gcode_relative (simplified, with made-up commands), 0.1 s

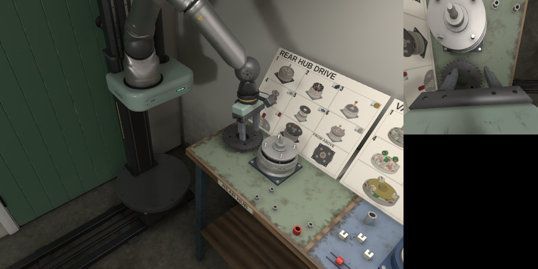R 550 110 893, 17 2 -99, 10 -99 0, 62. Base. Camera 1063 -514 1559, -59 48 -65, 62 78 1

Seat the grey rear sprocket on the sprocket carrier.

G91 G1 X-16.2 Y-4.9 Z-13.1 A-0.7 B3.0 C0.6 S61.7
